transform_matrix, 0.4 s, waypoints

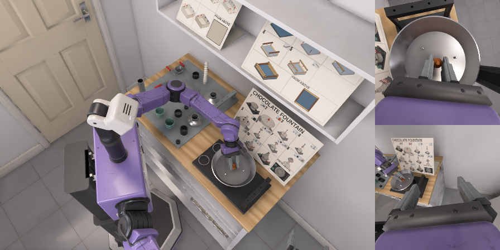R 608 -435 389, 55 65 -53, 77 -64 0, 94. L 532 -23 119, 4 -50 -86, -100 -9 0, 23. Base. Camera 200 -490 1325, 12 52 -85, 98 -22 0
right matrix: 0.339 0.766 0.547 0.608 0.406 -0.643 0.649 -0.435 0.849 0.001 -0.529 0.389; gripper: 0.094
left matrix: 0.075 -0.996 0.045 0.532 -0.860 -0.087 -0.502 -0.023 0.504 -0.001 -0.864 0.119; gripper: 0.023
base: 0.000 0.000 0.000

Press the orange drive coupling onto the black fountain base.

right matrix: 0.339 0.766 0.546 0.608 0.406 -0.643 0.649 -0.435 0.849 0.001 -0.529 0.388
left matrix: 0.076 -0.996 0.044 0.533 -0.861 -0.087 -0.502 -0.023 0.504 0.000 -0.864 0.106; gripper: 0.000
